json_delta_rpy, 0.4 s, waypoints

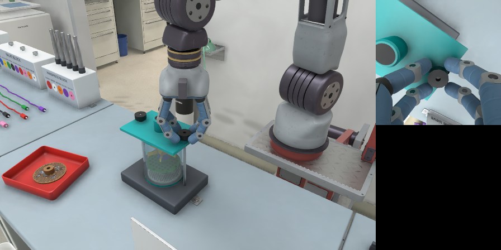R 703 -116 181, 0 -1 -100, -60 80 0, 15, tips 19 -16 146, 18 16 147, -18 16 147, -18 -16 147. Base. Camera 1080 207 511, -65 -54 -53, -64 77 0

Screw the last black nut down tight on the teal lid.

{"arm": {"position": {"x": 0.0, "y": 0.6, "z": 0.8}, "rotation": {"roll": 0.3, "pitch": 0.3, "yaw": 26.9}, "grip": 0.04, "thumb": {"thumb_x": 0.0, "thumb_y": 4.0, "thumb_z": 0.0}, "index": {"index_x": 0.0, "index_y": -6.2, "index_z": -0.6}, "middle": {"middle_x": 0.0, "middle_y": -5.0, "middle_z": 0.0}, "ring": {"ring_x": 0.0, "ring_y": 5.2, "ring_z": 0.0}}, "base": {"forward": 0.1, "left": -0.2, "turn_left": 0.0}}
